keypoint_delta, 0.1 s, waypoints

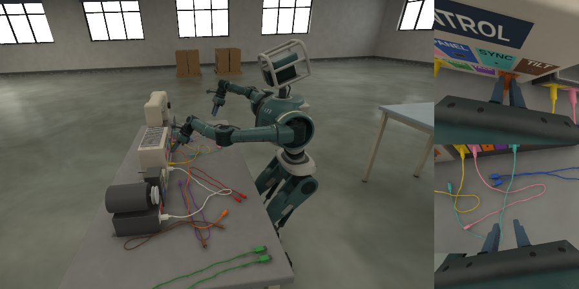R -40 500 1482, -36 93 -11, -28 0 96, 29. L -276 606 1168, -61 79 -7, -10 1 99, 12. Base. Camera 672, -1 45 90, 100 3 0

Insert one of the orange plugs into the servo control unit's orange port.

R500500500499500501499500501 L498500500499502516503501482 B500500500
